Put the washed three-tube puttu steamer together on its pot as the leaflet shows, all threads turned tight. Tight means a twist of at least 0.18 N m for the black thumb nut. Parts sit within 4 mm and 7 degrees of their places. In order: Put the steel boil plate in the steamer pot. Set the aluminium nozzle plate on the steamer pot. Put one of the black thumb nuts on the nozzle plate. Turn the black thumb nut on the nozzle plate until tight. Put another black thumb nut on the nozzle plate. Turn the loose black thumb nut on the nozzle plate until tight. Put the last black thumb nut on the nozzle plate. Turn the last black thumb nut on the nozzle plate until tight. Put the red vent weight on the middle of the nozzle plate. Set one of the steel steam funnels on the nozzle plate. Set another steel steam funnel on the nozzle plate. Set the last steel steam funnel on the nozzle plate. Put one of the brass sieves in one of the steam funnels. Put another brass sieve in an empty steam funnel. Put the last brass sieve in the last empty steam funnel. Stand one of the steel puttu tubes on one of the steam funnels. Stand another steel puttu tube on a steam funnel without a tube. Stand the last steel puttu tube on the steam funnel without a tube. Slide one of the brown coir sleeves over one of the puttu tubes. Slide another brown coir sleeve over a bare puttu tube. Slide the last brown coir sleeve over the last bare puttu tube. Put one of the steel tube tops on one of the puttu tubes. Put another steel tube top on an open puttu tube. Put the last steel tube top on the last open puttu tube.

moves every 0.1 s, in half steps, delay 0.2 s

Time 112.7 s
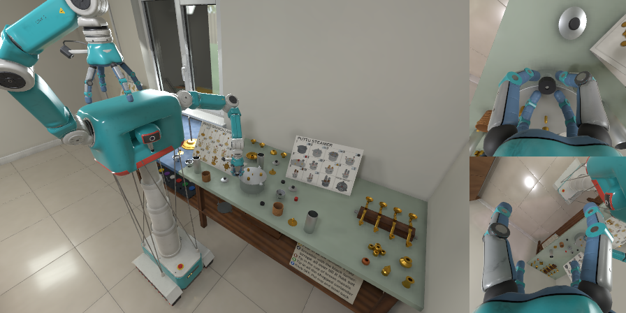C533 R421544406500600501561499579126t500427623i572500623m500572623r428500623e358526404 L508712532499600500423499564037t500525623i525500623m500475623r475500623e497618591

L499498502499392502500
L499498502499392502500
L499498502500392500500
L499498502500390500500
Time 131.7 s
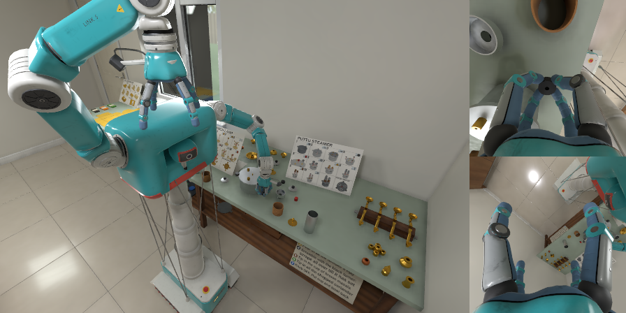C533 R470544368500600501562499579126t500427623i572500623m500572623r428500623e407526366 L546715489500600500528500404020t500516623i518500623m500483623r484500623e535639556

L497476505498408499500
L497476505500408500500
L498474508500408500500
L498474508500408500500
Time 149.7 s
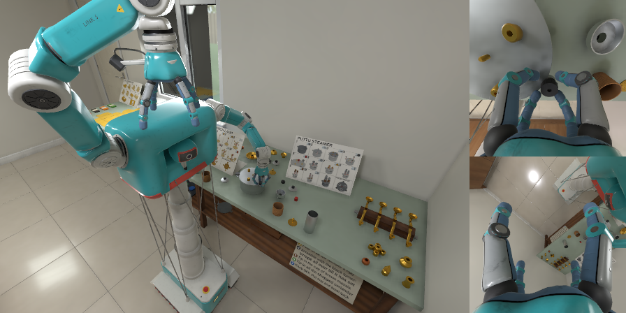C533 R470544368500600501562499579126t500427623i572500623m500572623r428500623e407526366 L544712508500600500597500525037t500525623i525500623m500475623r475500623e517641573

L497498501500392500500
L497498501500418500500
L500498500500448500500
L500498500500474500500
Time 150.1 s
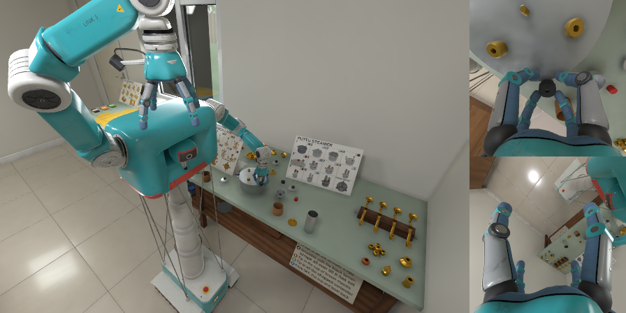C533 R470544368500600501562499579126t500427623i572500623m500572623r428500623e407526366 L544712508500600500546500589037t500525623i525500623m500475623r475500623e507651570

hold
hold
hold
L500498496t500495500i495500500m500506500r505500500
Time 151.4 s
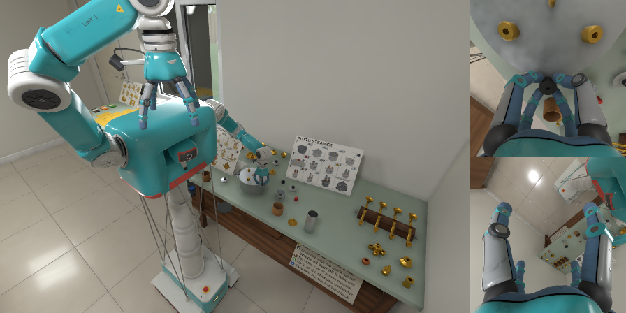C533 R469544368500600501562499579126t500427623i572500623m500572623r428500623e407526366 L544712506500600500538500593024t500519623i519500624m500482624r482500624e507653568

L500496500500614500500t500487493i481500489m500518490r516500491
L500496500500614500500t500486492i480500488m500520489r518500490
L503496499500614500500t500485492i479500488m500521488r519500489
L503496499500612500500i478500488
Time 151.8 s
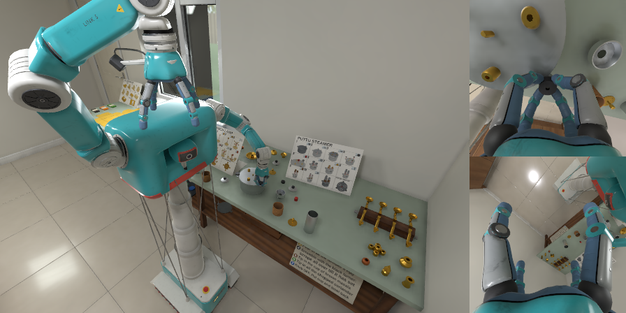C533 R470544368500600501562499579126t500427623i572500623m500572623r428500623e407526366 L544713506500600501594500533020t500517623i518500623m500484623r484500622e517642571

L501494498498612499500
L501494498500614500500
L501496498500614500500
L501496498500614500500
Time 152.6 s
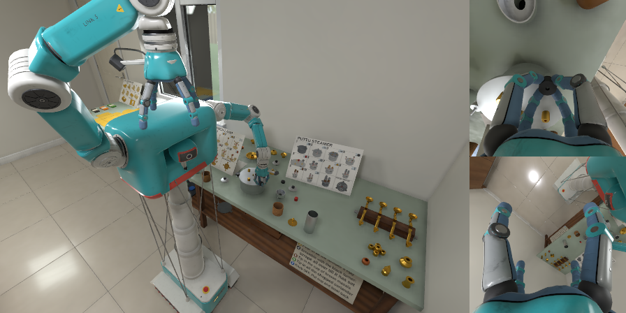C533 R470544368500600501562499579126t500427623i572500623m500572623r428500623e407526366 L544713507500600501519501402019t500517622i517500623m500484623r484500622e530627570

L499496497500614500500
L499496497500614500500
L499494497500614500500
L499496497500614500500
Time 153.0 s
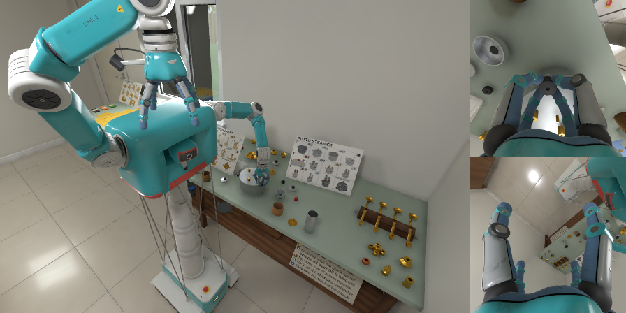C533 R470544368500600501562499579126t500427623i572500623m500572623r428500623e407526366 L544713507500600500437500422019t500517622i517500623m500484623r484500622e534622568

L499496497500612500500
L498496499500614500500
L498496499500614500500
L498496499500608500500
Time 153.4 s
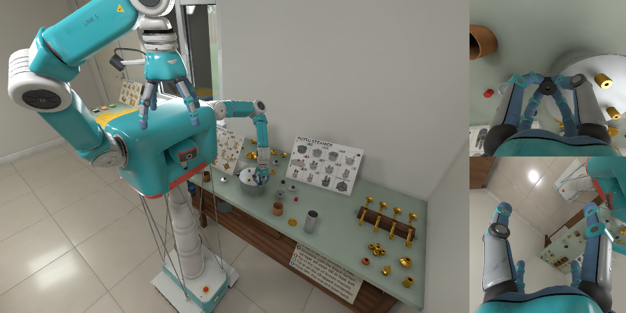C533 R470544368500600501562499579126t500427623i572500623m500572623r428500623e407526366 L545713507500600500400500496019t500517623i517500623m500484623r484500622e538618566

L498496499500584500500i478501487m501521488r519501489
L498496499500554500500
L498496499500526500500
Li478501487m501521488r519501489
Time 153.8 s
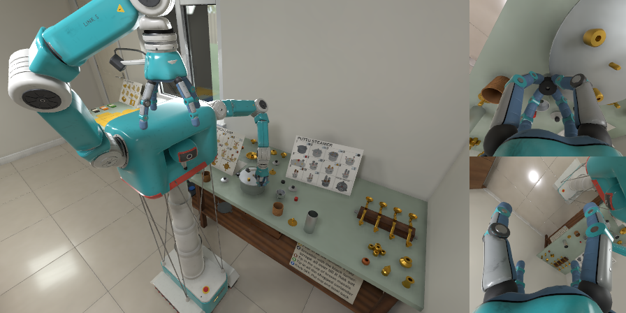C533 R470544368500600501562499579126t500427623i572500623m500572623r428500623e407526366 L545713506500600500426500567019t500517623i517500623m500484623r484500622e540615564

Li478501487m501521488r519501489
Li478501487m501521488r519501489
Lt500488494i483501491m501516492r515501492
Lt500496499i494500498m500506498r505500498
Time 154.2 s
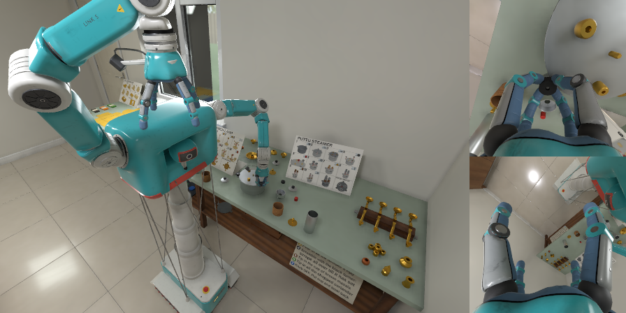C533 R470544368500600501562499579126t500427623i572500623m500572623r428500623e407526366 L545713506499600500434500575019t500517623i517500623m500484623r484500622e540615564

L497496501t500501500i501500500m500499500r499500500
Lt500502500i502500500m500498500r498500500
Lt500503499i503500499m500497499r497500499
Lt500504499i504500499m500496499r497500499
Lt500505500i505500500m500494500r494500500
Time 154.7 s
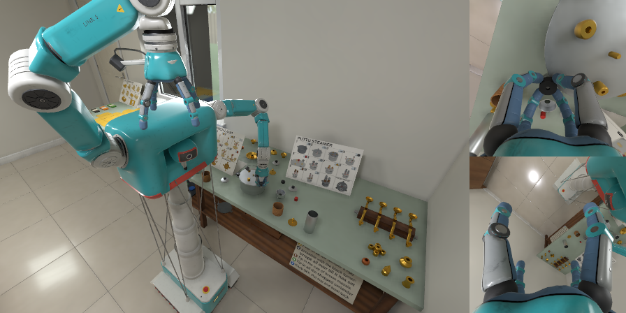C533 R470544368500600501562499579126t500427623i572500623m500572623r428500623e407526366 L544713506500600500434500575024t500519623i519500623m500482623r481500623e540615564

hold
Li503500501r496500501
Lm500498500
hold
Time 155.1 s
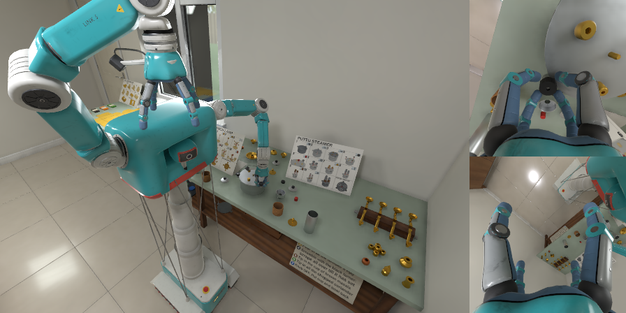C533 R470544368500600501562499579126t500427623i572500623m500572623r428500623e407526366 L544713506499600500434500575034t500524623i524500623m500476623r476500623e540615564

Lt500501500m500499500
L499496502501494498500
L499496502500454500500
L498498499500410500500
L498500499500390500500
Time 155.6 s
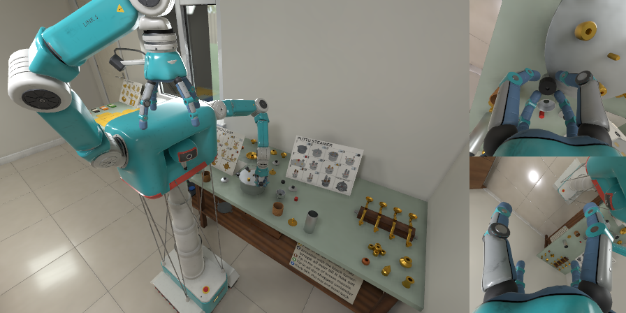C533 R470544367500600501562499579126t500427623i572500623m500572623r428500623e407526366 L544712506500600500429500570037t500525623i525500623m500475623r475500623e540615564

L500498500500388500500
L501496503500386500500
L499498502498386499500
L497498501498388499500
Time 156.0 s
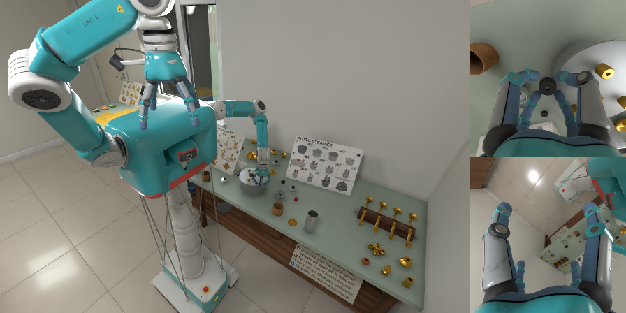C533 R470544368500600501562499579126t500427623i572500623m500572623r428500623e407526366 L544712506500600500400500496037t500525623i525500623m500475623r475500623e538618566

L500498500500388500500
L500498500499386502500
L497498501498386499500
L499498502500388500500
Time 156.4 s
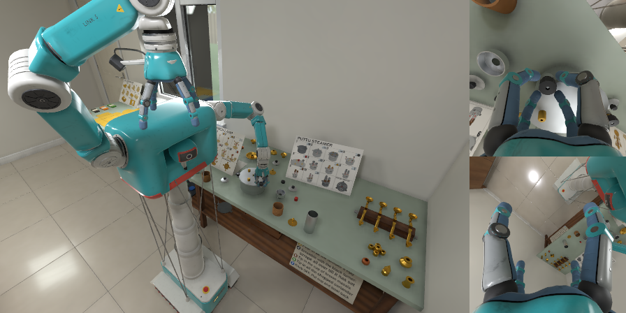C533 R470544368500600501562499579126t500427623i572500623m500572623r428500623e407526366 L544712506500600500438500422037t500525623i525500623m500475623r475500623e534622568

L500498500500388500500
L499498502500386500500
L497498501498386499500
L499498502500388500500
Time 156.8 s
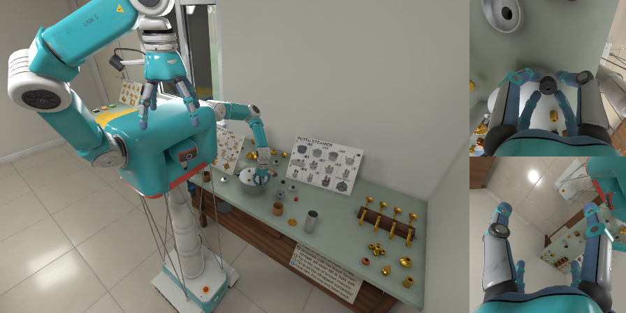C533 R470544368500600501562499579126t500427623i572500623m500572623r428500623e407526366 L544712506500600500519500402037t500525623i525500623m500475623r475500623e530627570

L499498502500388500500
L500498500500386500500
L500498500500386500500e472532501
L499498502500388500500
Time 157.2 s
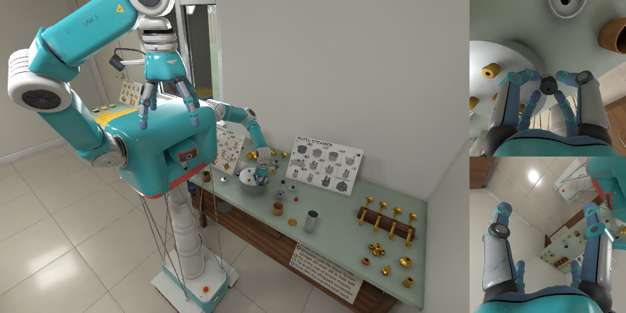C533 R470544368500600501562499579126t500427623i572500623m500572623r428500623e407526366 L544712506500600500587500450037t500525623i525500623m500475623r475500623e524633572

L499498502500388500500
L499498502501386498500
L497498501501386498500
L498498499500388500500
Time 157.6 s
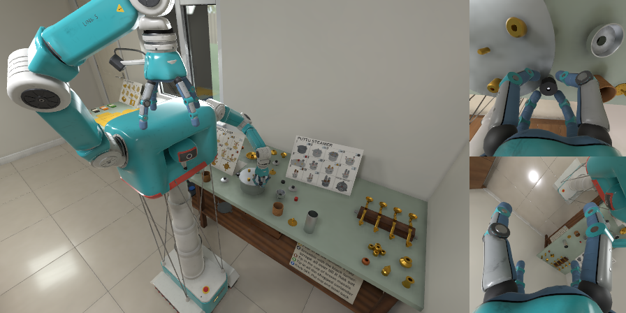C533 R470544368500600501562499579126t500427623i572500623m500572623r428500623e407526366 L544712506500600500594500533037t500525623i525500623m500475623r475500623e517641572

L500498500500392500500
L499498502500418500500
L499498502500448500500
L500498500500474500500
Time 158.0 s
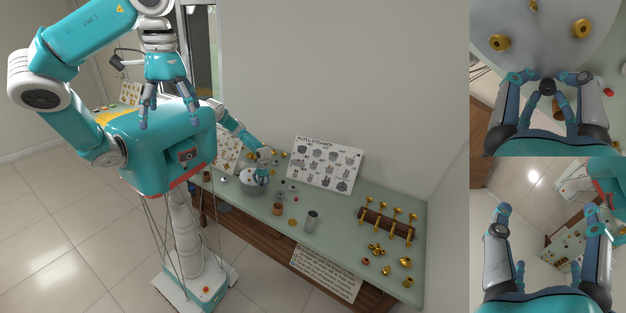C533 R470544368500600501562499579126t500427623i572500623m500572623r428500623e407526366 L544712506500600500540500591037t500525623i525500623m500475623r475500623e508651569

hold
hold
hold
hold
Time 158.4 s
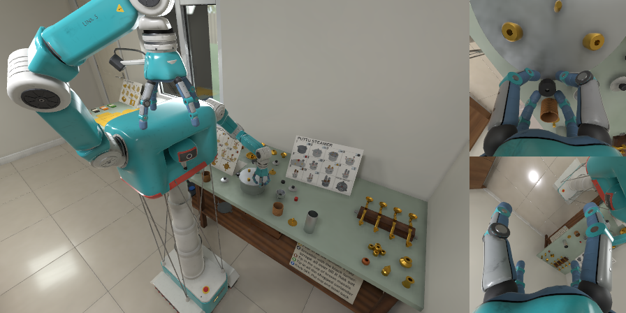C533 R470544368500600501562499579126t500427623i572500623m500572623r428500623e407526366 L544712506499600500524500597037t500525623i525500623m500475623r475500623e505654567

L499496497t500496500i495500500m500504500r505500500
L501496494
Lt500496500i494500500m500505500r505500500
L501498498t500496500i494500500m500505500r505500500
Lt500496500i494500500m500505500r505500500
L500498500500508500500t500496500i499500499m500505500r505500500
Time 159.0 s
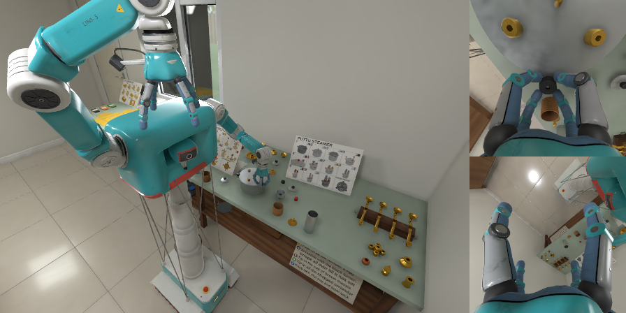C533 R470544368500600501562499579126t500427623i572500623m500572623r428500623e407526366 L545712506499600500525500597030t500522623i520500623m500478623r479500623e506655567

L500498500500548500500t500501500m500505500r505500500
L501498498500590500500m500505500r500500499
L501498498500608500500t500494497i489500496m500507496r509500496
L500498500500612500500t500488495i481500492m500513493r514500492
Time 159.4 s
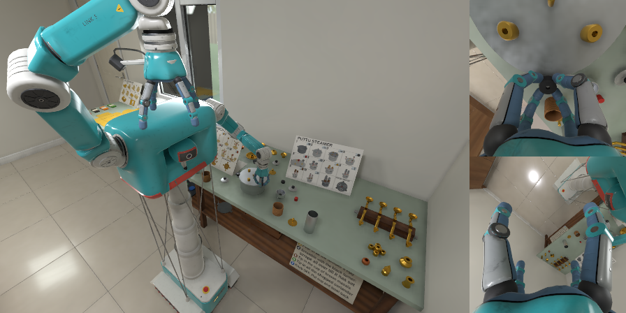C533 R469544368500600501562499579126t500427623i572500623m500572623r428500623e407526366 L545712505499600500539500592023t500519623i519500624m500483623r483500624e508653568

L500496500498614499500t500485493i477500489m500516490r518500490
L502496501498614499500t500485493i476500488m500519489r519500489
L503496499500612500500t500484492i475500486m500520488r521500488
L503496499500612500500
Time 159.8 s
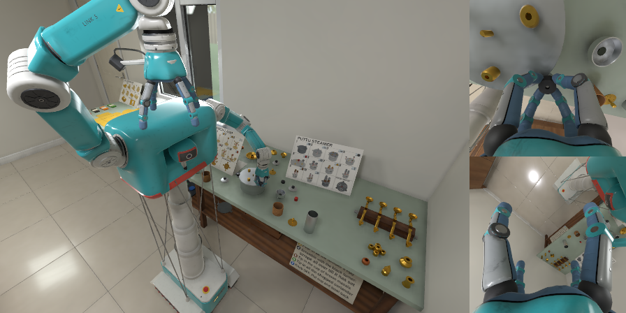C533 R470544368500600501562499579126t500427623i572500623m500572623r428500623e407526366 L544712505500600500595500532020t500518623i518500623m500485623r485500623e517643571

L502496496498614499500
L502496496498614499500m501521488
L502496496500614500500
L502496496500614500500
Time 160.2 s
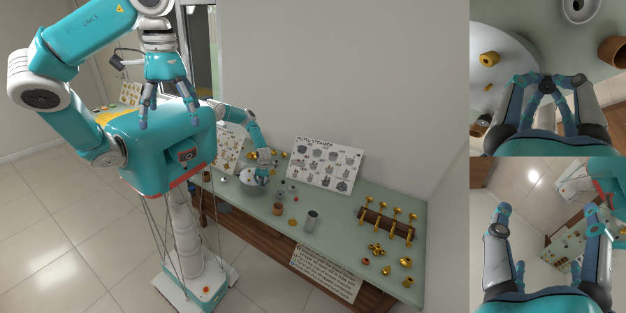C533 R470544368500600501562499579126t500427623i572500623m500572623r428500623e407526366 L544713506500600500586500449020t500518623i518500623m500485623r485500622e525634571

L502496496498614499500
L502496496498614499500
L500496496500612500500
L500496496500614500500i475501486m501521487r521501488
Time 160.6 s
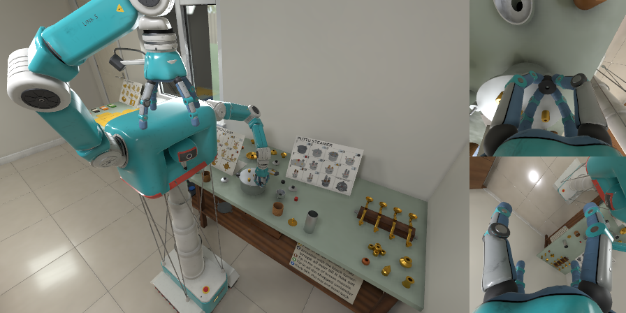C533 R470544368500600501562499579126t500427623i572500623m500572623r428500623e407526366 L544713506500600500518500402020t500518623i518500623m500485623r485500622e530627569

L500496496500614500500i475501486m501521487r520501488
L500496496500614500500i475501486m501521487r521501488
L500496496500614500500i476501486m501521487r521501488
L498496495500614500500i476501486m502521487r521501488
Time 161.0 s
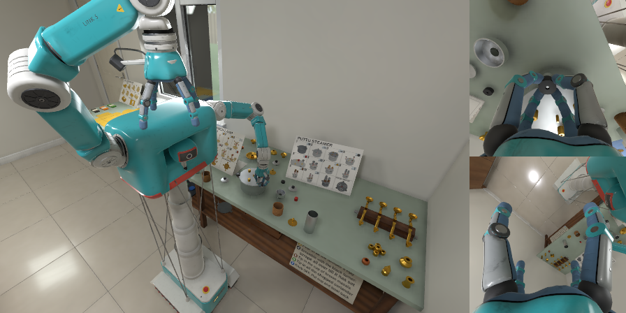C533 R470544368500600501562499579126t500427623i572500623m500572623r428500623e407526366 L545713506500600500437500422019t500518623i518500623m500485623r485500622e535622567

L497496496500614500500i476501486m502521487r521501488
L499496497500614500500i476501486m502521487r521501488
L498496499500612500500i476501486m502521487r521501488
L498496499500608500500i476501486m502520488r521501488
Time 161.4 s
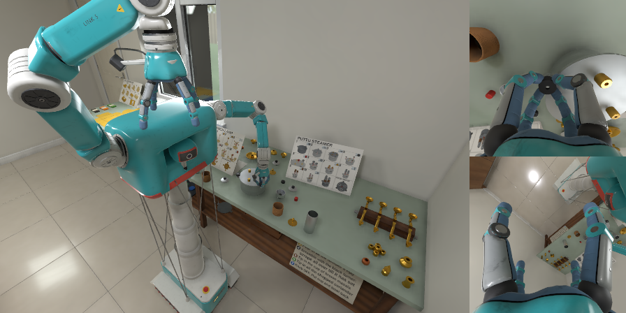C533 R470544368500600501562499579126t500427623i572500623m500572623r428500623e407526366 L545713506500600500400500497019t500518623i518500623m500485622r485500623e538618565

L498496499500584500500i476501486m502521487r521501488
L497496501501554498500i476501486m502521487r521501488
L497496501501526498500i476501486m502521487r520501488
Li476501486m502521487r520501488
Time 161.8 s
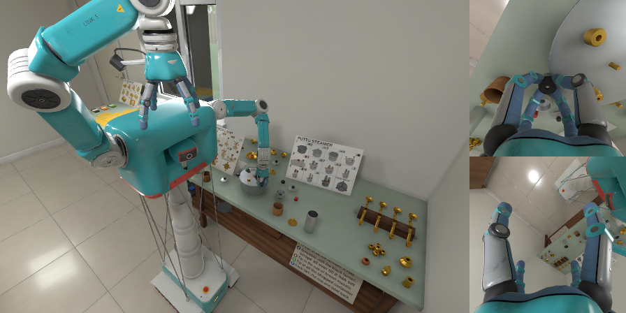C533 R470544368500600501562499579126t500427623i572500623m500572623r428500623e407526366 L545713505500600500426500567019t500518623i518500623m500485622r485500623e540615563

Li476501486m502521487r520501488
Li476502486m502521487r520502488
Lt500488494i481501490m502516491r516501492
Lt500496499i493500498m501506498r506500498
L496496503t500501500i501500500m500499500r499500500
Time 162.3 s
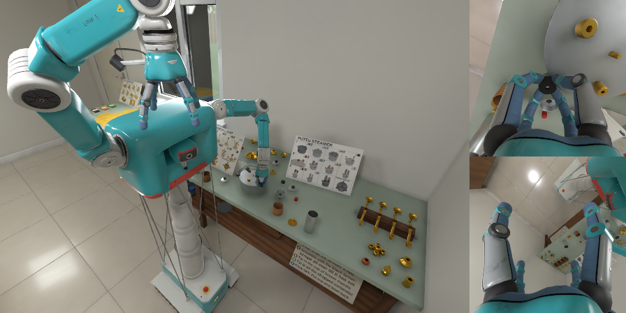C533 R470544367500600501562499579126t500427623i572500623m500572623r428500623e407526366 L545713505500600500434500575020t500518623i518500623m500485622r485500623e541615563

Lt500502500i502500500m500498500r498500500
L495498502500492500500t500503499i503500499m500497499r497500499
L495498502499454502500t500504499i504500499m500497499r496500499
L497498501499410502500t500504500i506500500m500493500r493500500
L499498502500390500500t500503501i504500500m500493500
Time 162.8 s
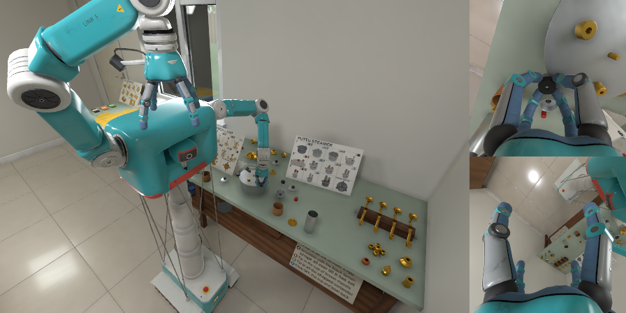C533 R470544367500600501562499579126t500427623i572500623m500572623r428500623e407526366 L544713505500600500432500574025t500520623i520500624m500481623r482500623e540615563

L499498502500388500500t500502501m500495500
L500498500500388500500m500499500
L500498500500386500500t500501500
L499498502500386500500
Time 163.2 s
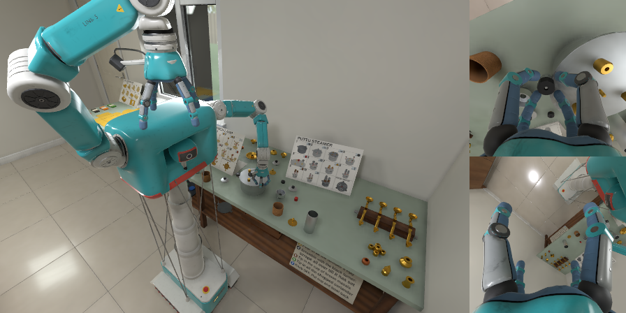C533 R470544368500600501562499579126t500427623i572500623m500572623r428500623e407526366 L544713506500600500400500507036t500524623i525500623m500475623r476500623e538618565

L499498502498388499500
L500498500498388499500
L500496500500388500500
L499498502500386500500
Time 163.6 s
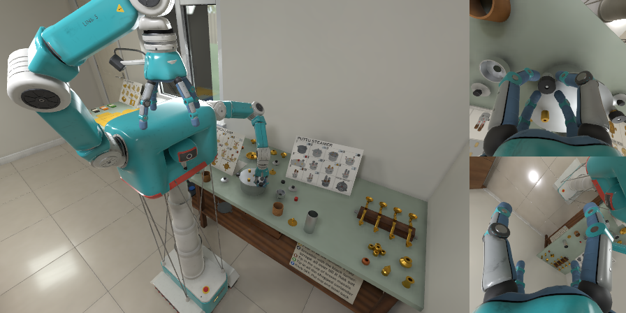C533 R470544367500600501562499579126t500427623i572500623m500572623r428500623e407526366 L544713506500600500429500429037t500525623i525500623m500475623r475500623e535622568

L497498501500386500500
L499498502500388500500
L500498500500388500500e483522507
L500498500498386499500
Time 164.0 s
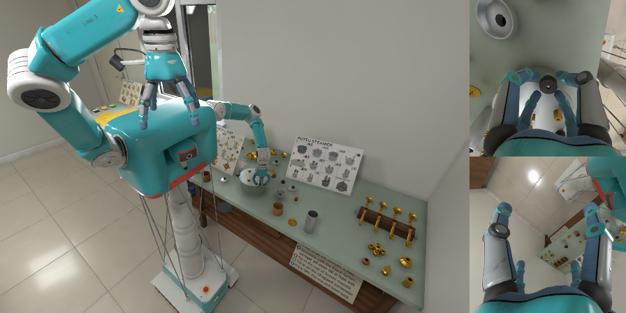C533 R470544367500600501562499579126t500427623i572500623m500572623r428500623e407526366 L544712505500600500507500400037t500525623i525500623m500475623r475500623e530627569

L500498500498386499500
L497498501500388500500
L499498502500388500500
L499498502500386500500
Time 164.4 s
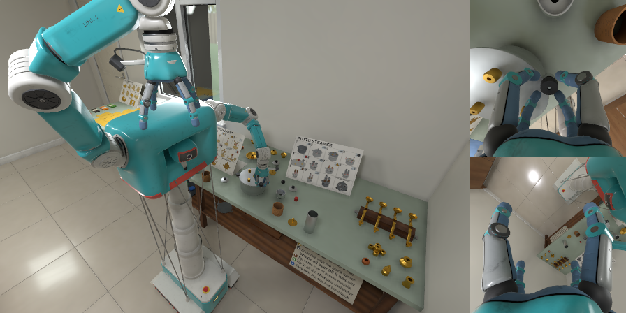C533 R470544367500600501562499579126t500427623i572500623m500572623r428500623e407526366 L544713505500600499580500441037t500525623i525500623m500475623r475500623e525633571

L499498502500388500500
L499498502500388500500
L497498501500386500500
L499498502500388500500
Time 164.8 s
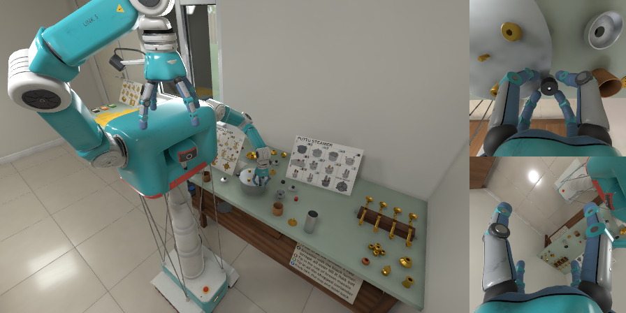C533 R470544368500600501562499579126t500427623i572500623m500572623r428500623e407526366 L544712506500600500598500521037t500525623i525500623m500475623r475500623e518641571

L500498500500392500500
L500498500500418500500
L500498500500448500500
L499498502500474500500
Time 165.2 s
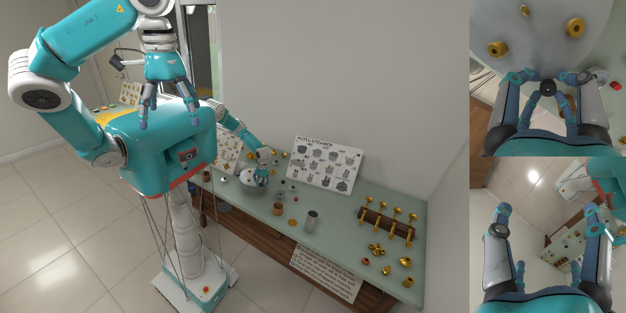C533 R470544368500600501562499579126t500427623i572500623m500572623r428500623e407526366 L544712506500600500549500587037t500525623i525500623m500475623r475500623e508652569

hold
L498498499
hold
hold
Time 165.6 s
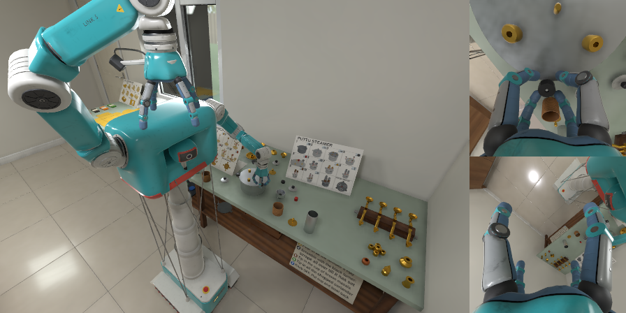C533 R470544368500600501562499579126t500427623i572500623m500572623r428500623e407526366 L544712506500600500526500597037t500525623i525500623m500475623r475500623e505655567

hold
L500498496t500495500i495500500m500504500r505500500
L501496494
L501496494t500495500i495500500m500505500r505500500
L500498496t500495500i495500500m500505500r505500500
Lt500495500i495500500m500505500r505500500
